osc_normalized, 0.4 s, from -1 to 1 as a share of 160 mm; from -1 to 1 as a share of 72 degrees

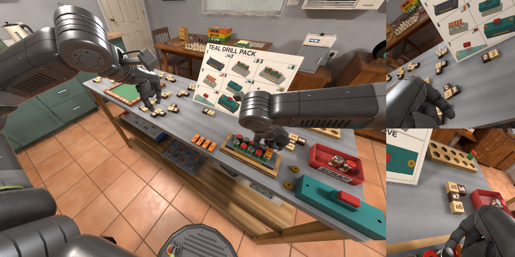R 464 -110 29, 0 0 -100, 54 -84 0, 8, tips 15 30 124, 15 62 125, 7 44 71, -10 40 63, -21 39 57. L 421 261 171, 0 0 -100, -100 1 0, 14, tips 15 -27 125, 15 -67 125, 6 -44 74, -10 -40 66, -21 -39 59. Base. Head 18 40. Camera 134 28 417, 64 24 -73, 31 -95 -4

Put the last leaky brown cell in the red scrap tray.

[0.001, -0.002, 0.110, 0.000, 0.000, 0.000, 1.00, 0.000, 0.007, -0.007, 0.000, -0.006, -0.005, 0.001, 0.001, -0.023, 0.001, 0.005, -0.024, -0.003, 0.001, -0.017, 0.000, 0.000, 0.000, 0.000, 0.000, 0.000, 0.70, 0.000, 0.000, 0.000, 0.000, 0.000, 0.000, 0.000, 0.000, 0.000, 0.000, 0.000, 0.000, 0.000, 0.000, 0.000, 0.000, 0.000, 0.000, 0.000, 0.000]
